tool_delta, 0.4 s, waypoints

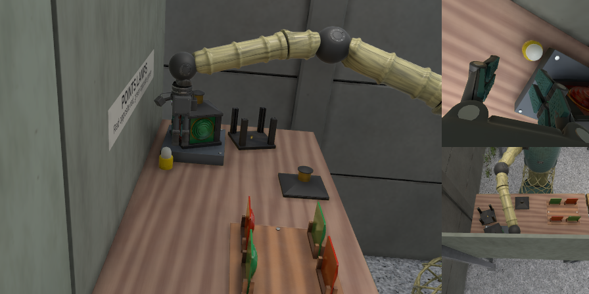R -87 593 1360, 0 100 0, -13 0 99, 64. Base. Camera 1572, 3 41 91, 100 -8 0

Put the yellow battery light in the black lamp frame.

R510507498500500552500 B500500500
